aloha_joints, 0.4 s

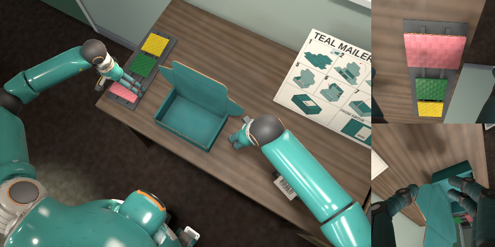R joints 104 62 -89 106 98 -65 -90, 487 -122 213, 20 18 -96, -90 42 -11, 45, tips 0 -31 145, 12 31 146, -12 30 147. L joints 49 70 -40 97 -103 89 126, 468 369 88, 6 -1 -100, -4 100 -2, 126, tips 0 95 132, 12 -93 134, -12 -93 135. Torso joints 484. Base. Camera 228 -149 1042, 22 23 -95, 51 -85 -8
[0.862, 1.216, -0.690, 1.685, -1.796, 1.548, 2.191, 1.00, 0.000, 0.095, 0.132, 0.012, -0.093, 0.134, -0.012, -0.093, 0.135, 1.818, 1.085, -1.546, 1.851, 1.707, -1.128, -1.579, 0.35, 0.000, -0.031, 0.145, 0.012, 0.031, 0.146, -0.012, 0.030, 0.147, 0.484, 0.000, 0.000, 0.000]

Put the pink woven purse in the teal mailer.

[0.851, 1.197, -0.703, 1.658, -1.817, 1.524, 2.176, 1.00, 0.000, 0.079, 0.143, 0.012, -0.078, 0.144, -0.012, -0.082, 0.142, 1.818, 1.085, -1.546, 1.851, 1.708, -1.128, -1.579, 0.35, 0.000, -0.031, 0.145, 0.012, 0.031, 0.146, -0.012, 0.030, 0.147, 0.484, 0.000, 0.000, 0.000]
